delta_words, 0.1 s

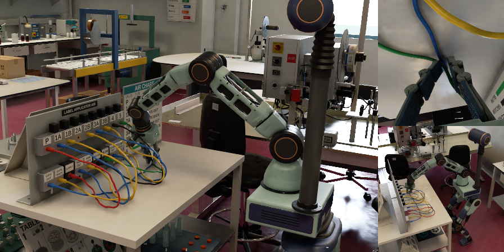R -130 646 1873, 17 88 45, -93 -1 36, 28. Base. Camera 678, 1 26 97, 100 -3 0

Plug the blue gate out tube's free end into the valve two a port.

R right 4 down 10 away 4 tipaway 0 close 2 B500500500
